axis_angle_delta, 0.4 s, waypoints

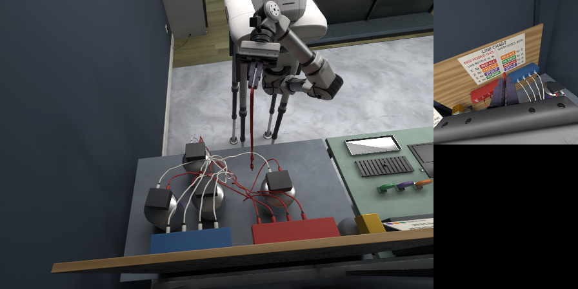R 646 -207 1501, 88 -31 -37, -33 -94 1, 5. Base. Camera 1102 -311 1910, -54 -3 -84, 8 99 -9

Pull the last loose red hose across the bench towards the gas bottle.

position: 0.0 0.0 0.0; gripper: 0.0
base: -1.0 4.1 0.0
